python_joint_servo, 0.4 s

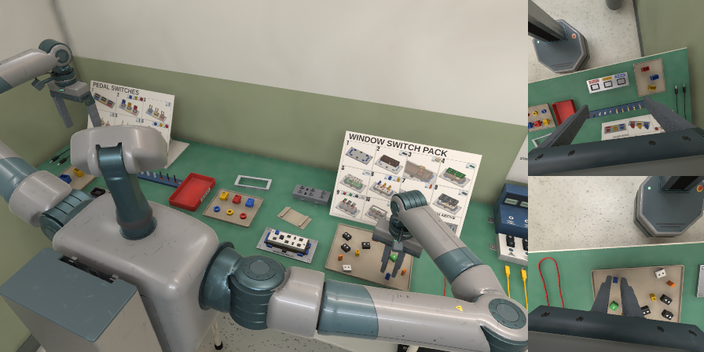R joints 77 79 -81 118 86 -87 48, 465 -463 58, 0 0 -100, 14 99 0, 21. L joints 1 112 9 101 113 -94 13, 436 587 301, 0 0 -100, 0 100 0, 128. Torso joints 662. Base. Camera -295 -442 992, 69 34 -64, 42 -91 -3
right.servo_j([1.336, 1.372, -1.416, 2.067, 1.496, -1.527, 0.831])
right.gripper.move(0.021)
left.servo_j([0.010, 1.953, 0.152, 1.760, 1.978, -1.648, 0.233])
left.gripper.move(0.128)
torso.move(0.662)
base.move(0.000, 0.000, 0.000)

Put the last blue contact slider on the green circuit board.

right.servo_j([1.288, 1.367, -1.437, 2.059, 1.453, -1.471, 0.863])
